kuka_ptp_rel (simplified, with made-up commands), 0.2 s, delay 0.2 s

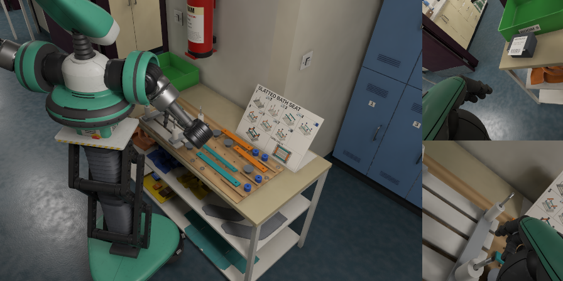R joints -7 43 -37 128 -9 -89 88, 328 -212 158, 4 3 -100, 79 -62 1, 70, tips 15 -11 123, 16 105 124, 6 44 77, -10 40 66, -21 39 60. L joints 23 123 -50 138 57 -24 58, 328 378 331, 0 0 -100, -100 -1 0, 96, tips 15 12 123, 21 -106 124, 4 -106 125, -13 -107 122, -28 -104 102. Torso joints 419. Base. Camera -1022 -634 1220, 75 13 -65, 18 -98 2

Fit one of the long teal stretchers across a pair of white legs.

R: PTP_REL {A1 -1.52, A2 1.71, A3 1.18, A4 0.00, A5 0.65, A6 1.82, A7 0.66}
R: GRIP(62.7)
R: SET_thumb({thumb_x -0.1, thumb_y 9.5, thumb_z 1.8})
R: SET_index({index_x -0.3, index_y -10.4, index_z 1.5})
L: PTP_REL {A1 0.04, A2 0.00, A3 0.00, A4 0.06, A5 -0.05, A6 -0.07, A7 0.06}
